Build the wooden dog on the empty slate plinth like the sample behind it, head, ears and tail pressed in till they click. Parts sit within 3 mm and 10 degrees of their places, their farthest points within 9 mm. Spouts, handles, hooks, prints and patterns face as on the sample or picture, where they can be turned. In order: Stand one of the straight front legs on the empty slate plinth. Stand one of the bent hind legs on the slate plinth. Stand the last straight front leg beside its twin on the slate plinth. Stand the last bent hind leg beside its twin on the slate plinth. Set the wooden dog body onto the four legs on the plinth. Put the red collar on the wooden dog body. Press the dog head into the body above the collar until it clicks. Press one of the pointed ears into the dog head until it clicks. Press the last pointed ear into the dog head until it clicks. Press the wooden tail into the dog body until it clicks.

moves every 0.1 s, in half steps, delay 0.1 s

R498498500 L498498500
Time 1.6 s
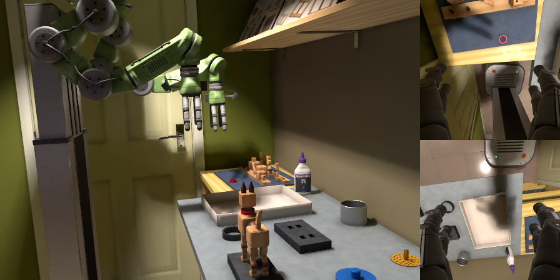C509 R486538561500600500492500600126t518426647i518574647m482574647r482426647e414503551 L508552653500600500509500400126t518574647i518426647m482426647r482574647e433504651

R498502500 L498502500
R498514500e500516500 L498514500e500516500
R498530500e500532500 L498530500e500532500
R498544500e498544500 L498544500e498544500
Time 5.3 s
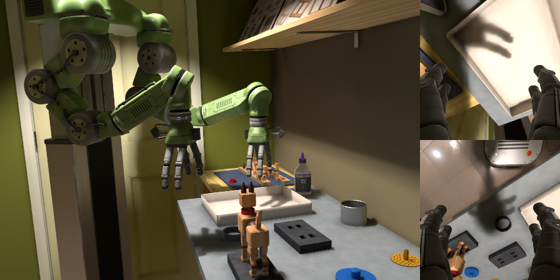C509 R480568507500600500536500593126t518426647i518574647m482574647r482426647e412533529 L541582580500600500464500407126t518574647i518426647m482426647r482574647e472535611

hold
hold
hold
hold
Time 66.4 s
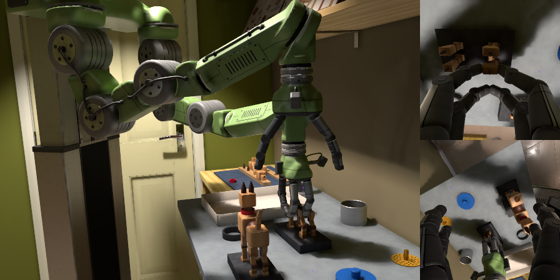C509 R541544434500600500403500523126t518426647i518574647m482574647r482426647e474503466 L551589488501600501523501403017t518516646i518483646m482495645r482505645e497531543

L498504502
hold
hold
Lt500486494i500520492m500517491r500483491
Lt500493497i500510497m500508496r500492496
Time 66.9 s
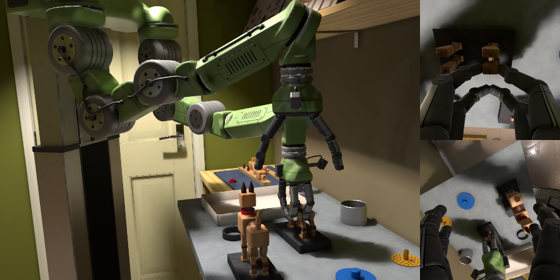C509 R541544434500600500403500523126t518426647i518574647m482574647r482426647e474503466 L551591488501600501523500403017t518516646i518483646m482495645r482505645e497531543

L500498502t500501500i500500501m500500501r500500501
Li500499500m500499500r500501500
Lt500501500i500499500m500499500r500501500
Lt500502500i500498499m500498499r500502499
L497496504t500503500i500497500m500497500r500503500
L497480504t500509500i500491500m500485501r500514501
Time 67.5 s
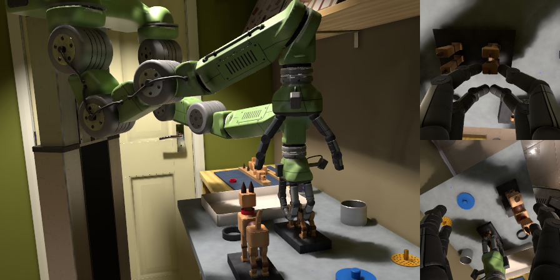C509 R541544434500600500403500523126t518426647i518574647m482574647r482426647e474503466 L551591488501600501523501403022t518519646i518481647m482492646r482508646e497531543

L499460506t500513500i500486500m500479501r500521501
L503434515500496500500t500517500i500483500m500476501r500524501
L504420531500494500500t500517500i500482500m500478500r500523500
L510418557500490500500t500514500i500485500m500482500r500518500
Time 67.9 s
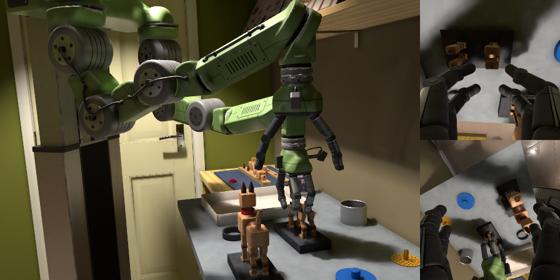C509 R541544434500600500403500523126t518426647i518574647m482574647r482426647e474503466 L551583489501600501524500403049t518533647i518468647m482473647r482526647e497529544

L516426580500488500500t500507500i500491500
L521444597502482502500t500502500i500498500
L521460608502480502500
L520476613502476500500
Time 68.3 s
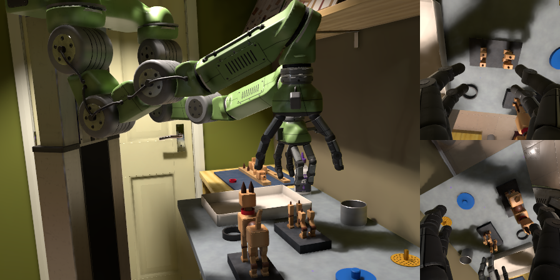C509 R541544434500600500403500523126t518426647i518574647m482574647r482426647e474503466 L555568503501600500532500405075t518545647i518454647m482456647r482544647e496524552

L517486617502474500500m500499500r500501500
L515492619502472500500
L515496619502472500500
L515498619502470500500
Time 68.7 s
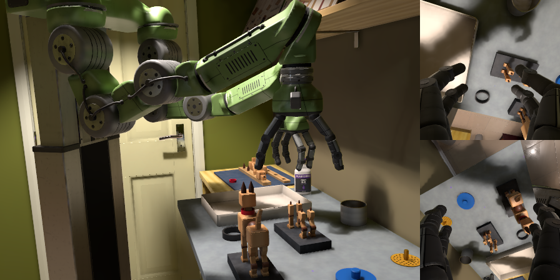C509 R541544434500600500403500523126t518426647i518574647m482574647r482426647e474503466 L559565526501600500548499413074t518545647i518455647m482455647r482544647e493523563

L513500618500468502500
L509500618500466502500
L507500617502466500500
L507498617502466500500
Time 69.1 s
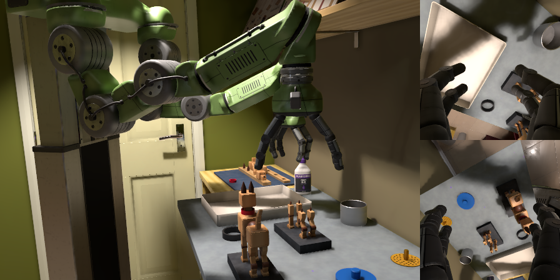C509 R541544434500600500403500523126t518426647i518574647m482574647r482426647e474503466 L561565550500600499567499425074t518545647i518455647m482455647r482545647e490524572

L505498617502464500500
L503498616502464500500
L501498616502464500500
L499498616502464500500
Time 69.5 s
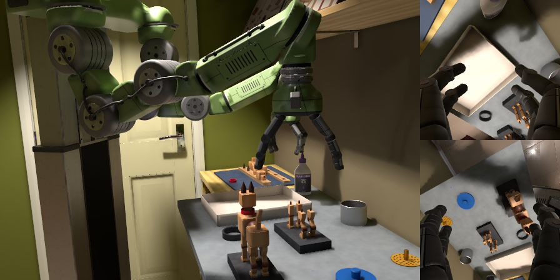C509 R541544435500600500403500523126t518426647i518574647m482574647r482426647e474503466 L563564574500600500583500444074t518545647i518455647m482455647r482545647e489524580

L497498615502464500500
L495498615502466500500
L493498617500466500500
L491498616500466498500
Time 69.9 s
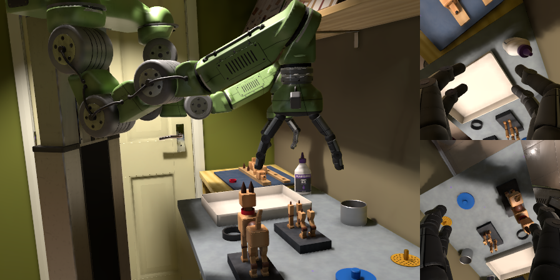C509 R541544435500600500403500523126t518426647i518574647m482574647r482426647e474503466 L563564597500600500594500467074t518545647i518455647m482455647r482545647e490524586

L491498614502466498500
L489498614502466500500
L487498614502468500500
L485498613502470500500
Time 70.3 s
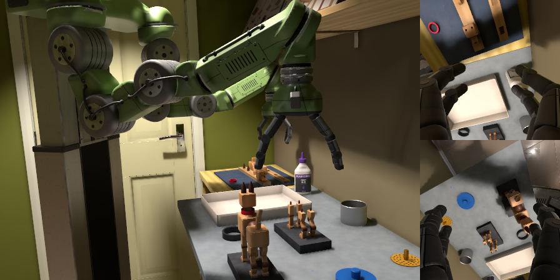C509 R541544435500600500403500523126t518426647i518574647m482574647r482426647e474503466 L561564621500600499600500491074t518545647i518455647m482455647r482545647e492524595

L483498613502470500500
L481502614502472500500
L481506612502474498500
L480516610502476498500
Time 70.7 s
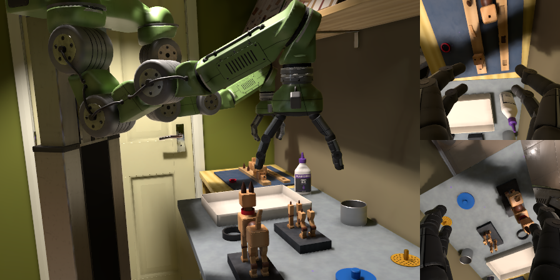C509 R541544435500600500403500523126t518426647i518574647m482574647r482426647e474503466 L558564645500600499599500512074t518545647i518455647m482455647r482545647e496523605

L478526606502478498500
L478544600502480500500
L480560588502484500500
L484574564502488498500
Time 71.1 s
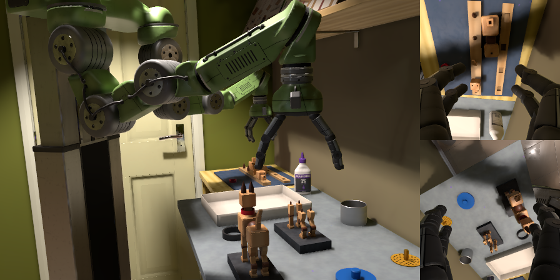C509 R541544435500600500403500523126t518426647i518574647m482574647r482426647e474503466 L554570667500600499596501528074t518545647i518455647m482455647r482545647e499524617

L490580543
L494568519502496498500
L497550506
L498524498
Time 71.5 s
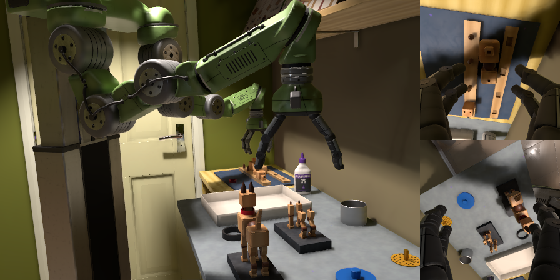C509 R541544435500600500403500523126t518426647i518574647m482574647r482426647e474503466 L552586678499600499594501534074t518545647i518455647m482455647r482545647e499530623

L498508498
hold
hold
L498498498
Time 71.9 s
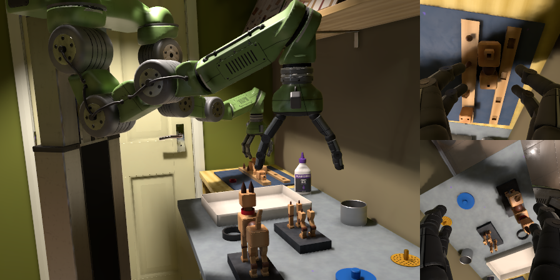C509 R541544435500600500403500523126t518426647i518574647m482574647r482426647e474503466 L552589678500600500594500535074t518545647i518455647m482455647r482545647e499531622

hold
L499498496
L497498493
hold
hold
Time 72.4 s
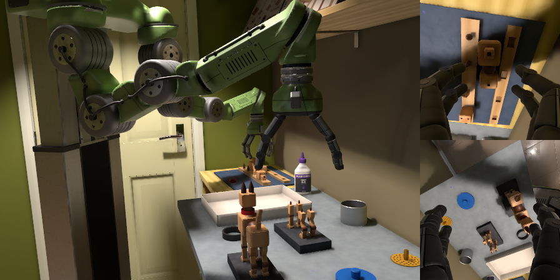C509 R541544435500600500403500523126t518426647i518574647m482574647r482426647e474503466 L552589677500600500594500535074t518545647i518455647m482455647r482545647e498532622

hold
L496518497t500496500i500504500m500504500r500496500
L496538497t500495500i500505500m500505500r500495500
L496550497500502500500t500495500m500505500
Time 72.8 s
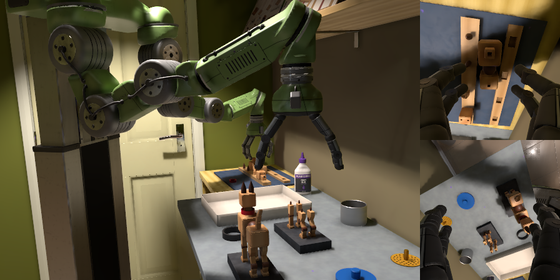C509 R541544435500600500403500523126t518426647i518574647m482574647r482426647e474503466 L552592677500600500594500535070t518543647i518457647m482457647r482543647e498532622

L496548499t500495500i500505500m500505500r500495500
L496538499t500495500i500505500m500505500r500495500
L498524500t500495500i500505500m500505500r500495500
Lt500495500i500505500m500505500r500495500
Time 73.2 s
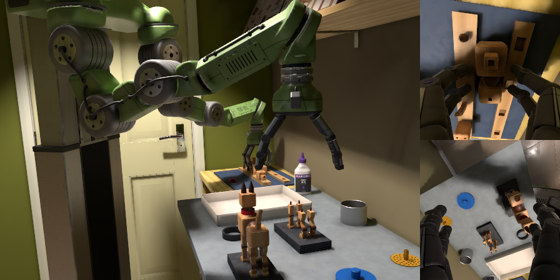C509 R541544435500600500403500523126t518426647i518574647m482574647r482426647e474503466 L552601677500600500594500534058t518537647i518462647m482463647r482537647e498536621

L498502498t500495500i500505500m500505500r500495500
Lt500495500i500505500m500505500r500495500
Lt500495500i500505500m500505500r500495500
Lt500495500i500506500m500505500r500494500
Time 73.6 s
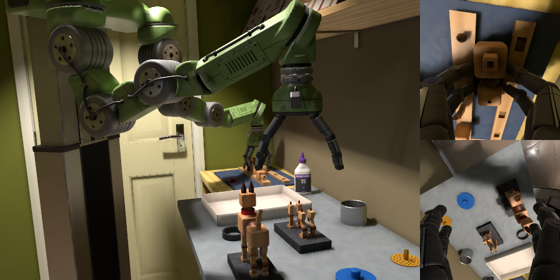C509 R541544435500600500403500523126t518426647i518574647m482574647r482426647e474503466 L552602677500600500594500534047t518531647i518468647m482468647r482532647e498536621

Lt500495500i500506500m500505500r500494500
Lt500495500i500506500m500505500r500494500
Lt500500499i500501500m500505500r500498500
Lt500491497i500513496m500512496r500488496
Lt500482494i500526491m500524492r500476491
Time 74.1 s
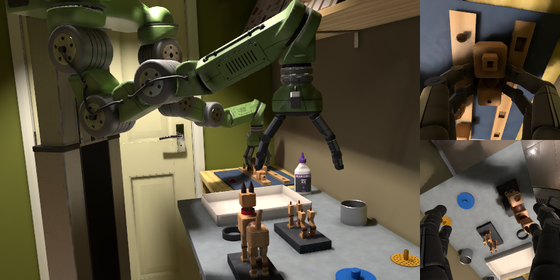C509 R541544435500600500403500523126t518426647i518574647m482574647r482426647e474503466 L552602677500600500594500534040t518528647i518472647m482473647r482527647e498536621

Lt500475491i500535485m500533486r500466485
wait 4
L496496499
hold
hold
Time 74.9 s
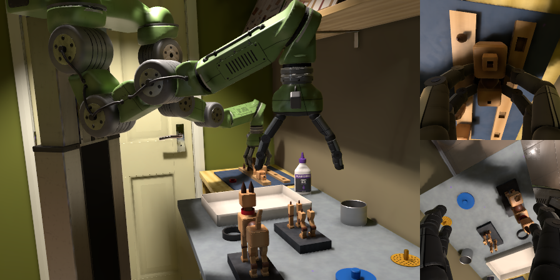C509 R541544435500600500403500523126t518426647i518574647m482574647r482426647e474503466 L552602677500600500594500534036t518525646i518473647m482474646r482525646e498536621

L498496500
hold
L498494500
L498478500
L498460498
L499436486
L498420469
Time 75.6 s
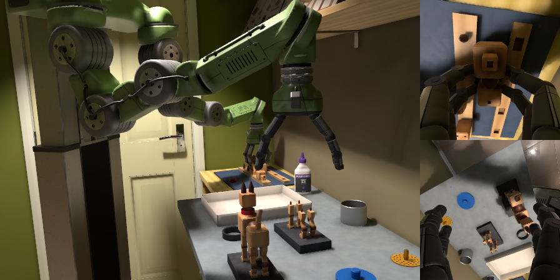C509 R541544435500600500403500523126t518426647i518574647m482574647r482426647e474503466 L552598677500600500594500534036t518525646i518473647m482474646r482525646e498535621

L498418443
L501430417
L500446398
L502458389498502502500
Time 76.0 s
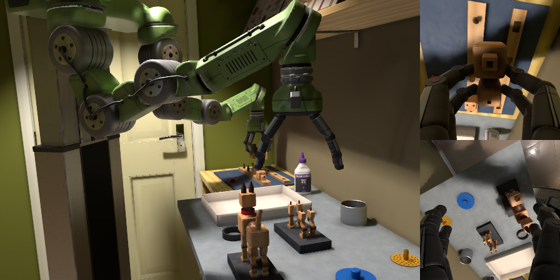C509 R541544435500600500403500523126t518426647i518574647m482574647r482426647e474503466 L552583667501600501594499534036t518525646i518473647m482474646r482525646e495533615

L501470384
L501478384498502502500
L501484384
L501488382500502502500
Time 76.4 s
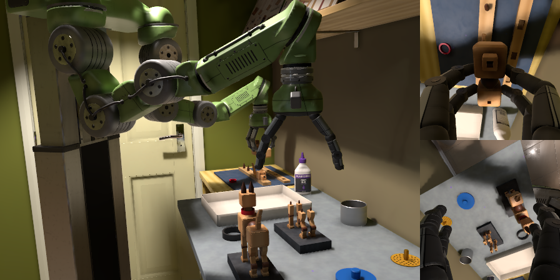C509 R541544435500600500403500523126t518426647i518574647m482574647r482426647e474503466 L552576644500600501594500533036t518525646i518473647m482474646r482525646e490534602

L502492380500504502500e477500451
L502494380
L502494380
L500498380498502500500
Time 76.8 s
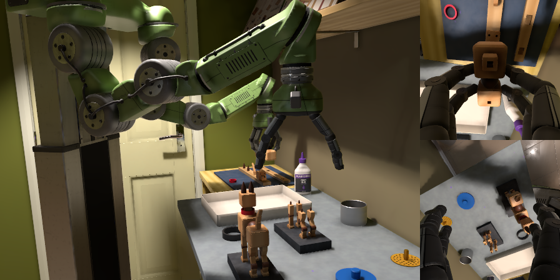C509 R541544435500600500403500523126t518426647i518574647m482574647r482426647e474503466 L553574620500600501595500531036t518525646i518473647m482474646r482525646e485534592

L501498382
L501500382498504502500
Re502502498 L501498382e497496473
L501498382e501496474
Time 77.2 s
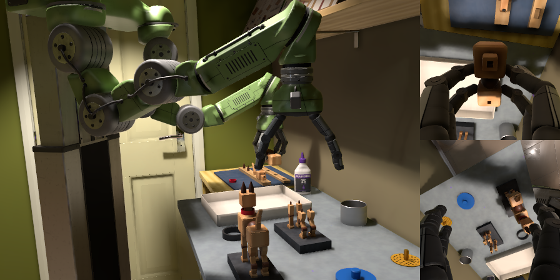C509 R541544435500600500403500523126t518426647i518574647m482574647r482426647e474503466 L554574596500600501596500530036t518525646i518473647m482474646r482525646e482536585

L501498382498502500500
L501498382
L501496382498504500500
L501496384
